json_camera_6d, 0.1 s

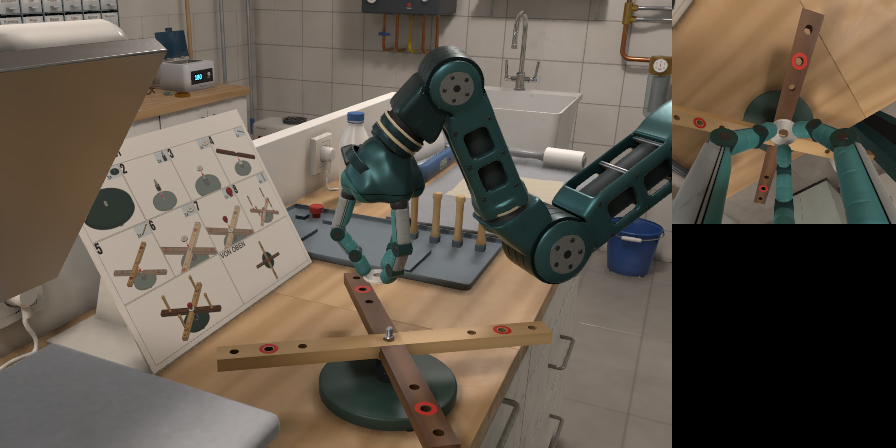R 54 52 862, -2 94 34, 100 4 -7, 23, tips 0 -18 151, 17 10 151, -18 10 152. Base. Camera 481, 1 -94 -33
{"arm": {"position": [0.054, 0.052, 0.862], "rotation": [0.084, -0.333, 0.939, 0.996, 0.044, -0.074], "gripper": 0.023, "thumb": [0.000, -0.018, 0.151], "index": [0.017, 0.010, 0.151], "middle": [-0.018, 0.010, 0.152]}, "base": [0.000, 0.000, 0.000]}

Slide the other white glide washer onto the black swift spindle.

{"arm": {"position": [0.060, 0.064, 0.828], "rotation": [0.006, -0.335, 0.942, 1.000, 0.018, 0.000], "gripper": 0.008, "thumb": [0.000, -0.012, 0.149], "index": [0.009, 0.005, 0.147], "middle": [-0.008, 0.004, 0.147]}, "base": [0.000, 0.000, 0.000]}
